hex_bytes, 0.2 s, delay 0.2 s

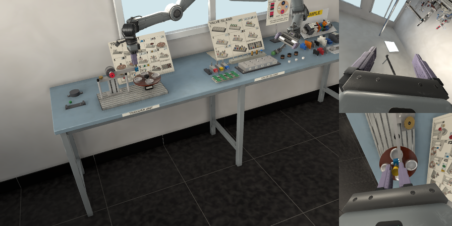R -293 823 1877, 0 100 0, -35 0 94, 19. L 558 672 1642, -46 -28 -85, 74 40 -53, 94. Base. Camera 1871, -5 55 84, 100 9 0

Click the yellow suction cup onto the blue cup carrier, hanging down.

7FB7F8761800800800FFF800800800800800800000800800800
